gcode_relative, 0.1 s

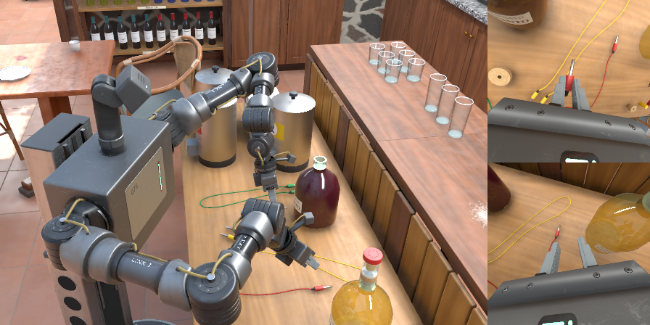R 579 29 207, 45 42 -79, 80 -59 14, 35. L 420 279 175, 26 -12 -96, 33 -92 21, 14. Base. Camera 692 -951 1180, -24 79 -56, 96 29 0

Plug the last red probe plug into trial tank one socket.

T1 G91 G1 X3.9 Y13.9 Z-18.9 A-0.1 B1.6 C-3.2 S34.5
T2 G91 G1 X0.0 Y0.0 Z0.0 A0.0 B0.0 C0.0 S0.0
